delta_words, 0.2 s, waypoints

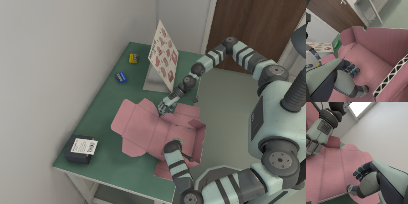R 69 936 731, -23 96 -13, -84 -26 -48, 26, tips 13 20 104, 17 58 105, 3 59 105, -10 59 102. L 124 1034 553, -2 100 -4, -29 -4 -96, 40, tips 13 -13 104, 18 -66 105, 3 -66 105, -10 -66 102. Base. Camera 1830, 0 76 65, 100 0 0

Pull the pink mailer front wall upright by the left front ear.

R right 2 up 2 away 3 ccw 9 tipright 2 open 1t500500500i500500500m500500500r500500500 L down 9 near 4 tipnear 1 open 2t500500500i499498501m499500501r500500500 B500500500
